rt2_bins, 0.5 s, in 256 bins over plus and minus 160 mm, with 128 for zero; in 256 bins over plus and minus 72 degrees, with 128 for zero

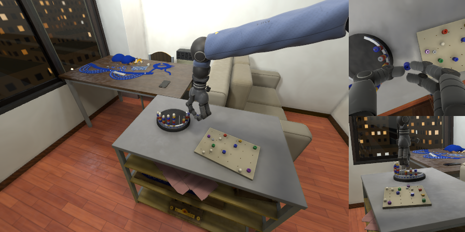R 781 -57 128, 1 -1 -100, -72 -69 0, 6, tips 0 -16 159, 15 16 161, -15 10 158. Base. Camera 143 4 623, 78 7 -62, 9 -100 0

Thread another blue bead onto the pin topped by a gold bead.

0 150 183 128 127 128 130 255 128 128 128 128 128 128 128 128 128 128 128 128
